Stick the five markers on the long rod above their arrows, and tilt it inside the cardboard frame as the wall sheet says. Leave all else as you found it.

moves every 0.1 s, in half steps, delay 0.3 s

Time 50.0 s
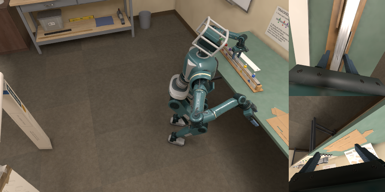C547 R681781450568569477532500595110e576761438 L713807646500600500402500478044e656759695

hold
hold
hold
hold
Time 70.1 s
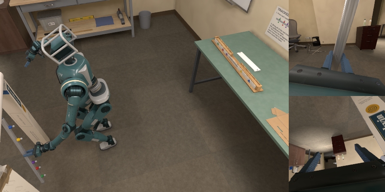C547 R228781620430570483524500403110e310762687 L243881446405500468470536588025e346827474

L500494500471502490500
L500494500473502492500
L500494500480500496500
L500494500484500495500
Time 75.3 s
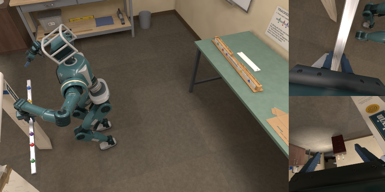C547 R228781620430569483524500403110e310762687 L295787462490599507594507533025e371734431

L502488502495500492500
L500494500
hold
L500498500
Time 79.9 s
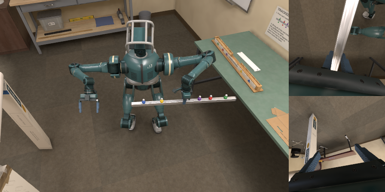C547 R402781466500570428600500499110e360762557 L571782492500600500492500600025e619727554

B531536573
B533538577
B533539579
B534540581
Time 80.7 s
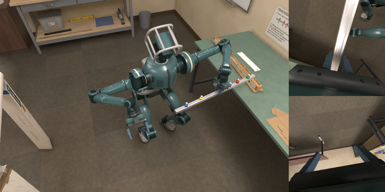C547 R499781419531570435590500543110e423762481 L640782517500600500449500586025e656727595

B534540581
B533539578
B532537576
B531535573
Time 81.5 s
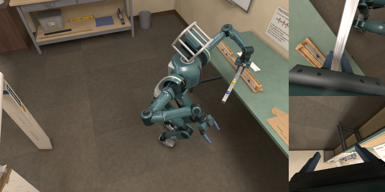C547 R614781422558570457560500580110e516762441 L693782574500600500415500552025e671727649

B521523550
B519520543
B516518537
B514515530
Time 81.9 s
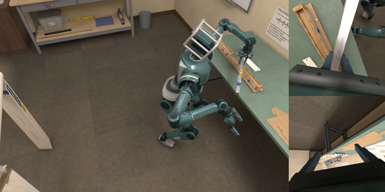C547 R655781437564570468544500590110e553762438 L705782601500600500407500536025e670727670

B511511524
B507507517
B504504510
hold
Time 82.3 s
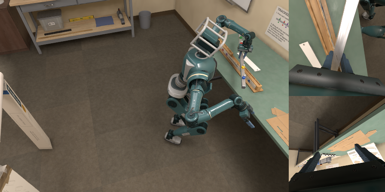C547 R678780450567570475534500594110e574762440 L709782618500600500403500526025e667727681

hold
hold
hold
hold
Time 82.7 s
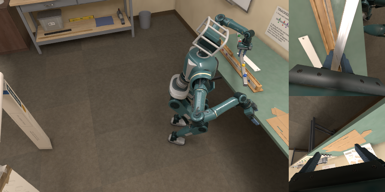C547 R683781453568570477532500595110e578762440 L710782621500600500403500523025e667727683

L501500506500498500500
L501500512500494500500
L502504524500488500500
L503506534500482500500
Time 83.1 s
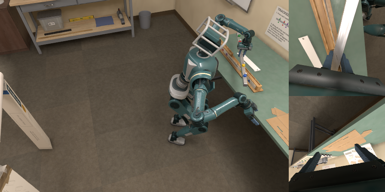C547 R682781452568569477532500595110e577762440 L710782622500600500403500523025e667727683

L504508542500478500500
L506510548500476500500
L506510550500474500500
L506510550500474500500
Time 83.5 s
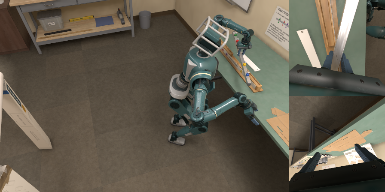C547 R682781452568569477532500595110e577762440 L711784629500600500401500510025e663731687

L504512548500476500500
L504514544500478500500
L505526538500480500500
L505536530502484500500
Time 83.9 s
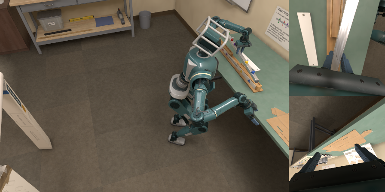C547 R682781452568569477532500595110e577762440 L712787639500600500400500490025e659738693

L502540518502492500500
L501534508500496500500
L500522504
L500512502
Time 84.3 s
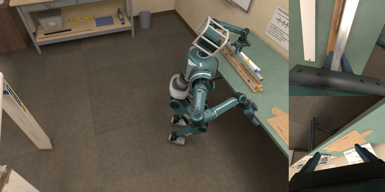C547 R682781452568569477532500595110e577762440 L713794646500600500402500479025e656744696

L500506500
hold
hold
hold
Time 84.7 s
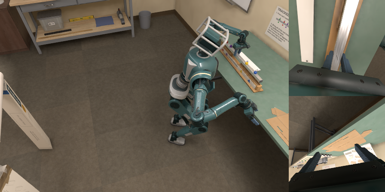C547 R682781452568569477532500595110e578762440 L713798647500600500402500478025e656745696

hold
L500504498
L500510498500502500500
L500520498
L500526498
L500526498
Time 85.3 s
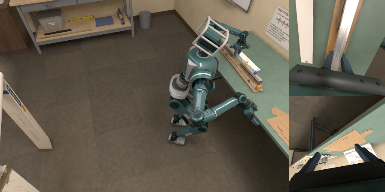C547 R682781452568569477532500595110e578762440 L713800646500600500402500479025e656746696

L500520500
L500512500
L500506500
L500502500
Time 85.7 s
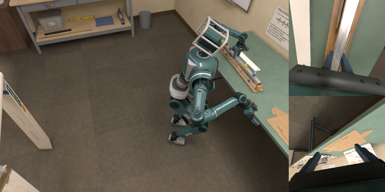C547 R682781452568570477532500595110e578762440 L713806646500600500402500479025e656746696

hold
hold
L500500500500500500521
hold
hold
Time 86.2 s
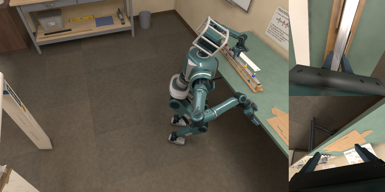C547 R682781452568569477532500595110e578762440 L713807646500600500402500479025e657747696

hold
hold
hold
L500494500
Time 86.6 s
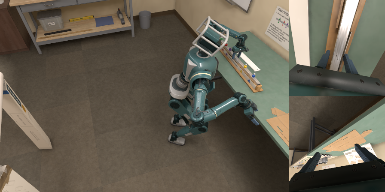C547 R682781452568569477532500595110e578762440 L713807646500600500402500479046e657747696

L500482500
L498462500e498498500
L498436498e498494500
L493420489496500498500
L483416469486500497500
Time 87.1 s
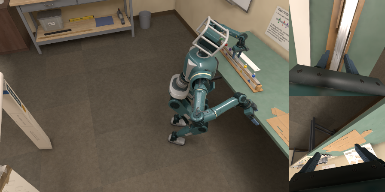C547 R682781452568569477532500595110e578762440 L713802646500600500402500479046e656746696

L474428450478500496536
L464448435469500495500
L460464429467500493500
L462470431467500493500
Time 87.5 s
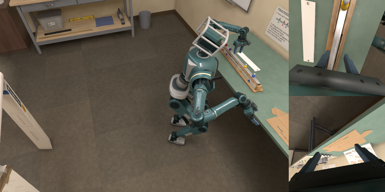C547 R682781452568569477532500595110e578762440 L709785640502599490402500479046e655744696

L467476439471500494500
L474482450478500496500
L481486463482502498500
L486490477488502499500
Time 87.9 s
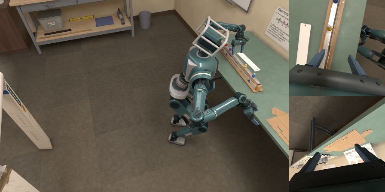C547 R682781452568569477532500595110e578762440 L701778625508594468402501479082e652749698

L493494489494500499500
hold
hold
L500500500
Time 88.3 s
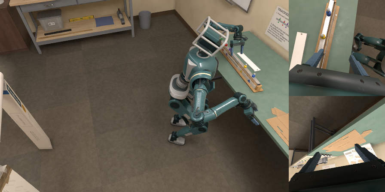C547 R682781452568569477532500595110e578762440 L698776619509591459402501479082e651751699

hold
hold
hold
hold
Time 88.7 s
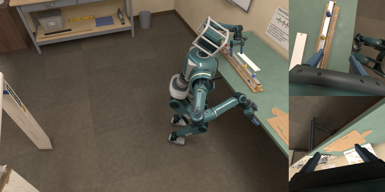C547 R682781452568569477532500595110e578762440 L698776619509591459402501479082e651751699

hold
hold
hold
hold
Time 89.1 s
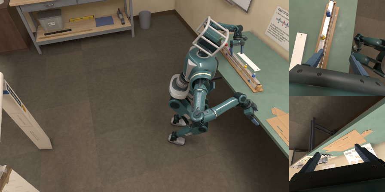C547 R682781452568569477532500595110e578762440 L698776619509591459402501479082e651751699

done
